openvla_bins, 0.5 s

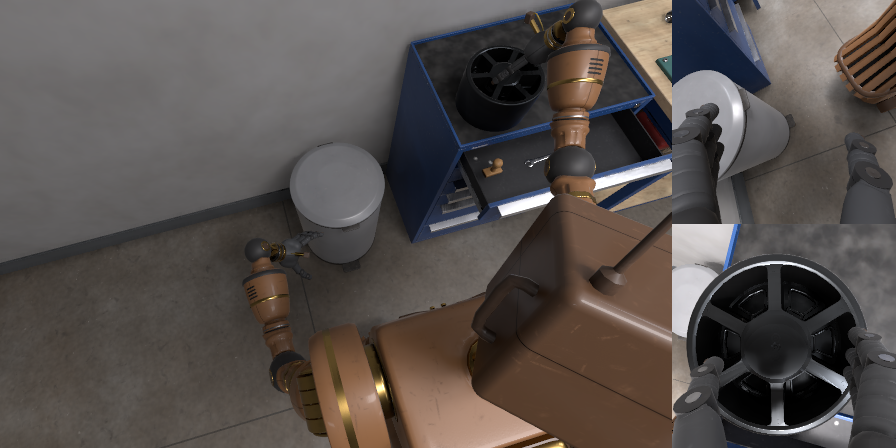R 522 -454 1074, -17 7 98, 82 -54 18, 126, tips 0 -75 145, 23 73 147, 0 73 146, -23 73 146. L -83 105 1254, 61 12 78, -15 99 -3, 126, tips 0 75 145, 23 -74 147, 0 -74 147, -23 -74 147. Camera 1975, -3 -36 -93

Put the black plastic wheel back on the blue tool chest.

107 145 108 149 141 183 209 128 133 128 128 118 128 128 119 128 128 119 128 128 128 128 128 128 128 255 128 128 128 128 128 128 128 128 128 128 128 128
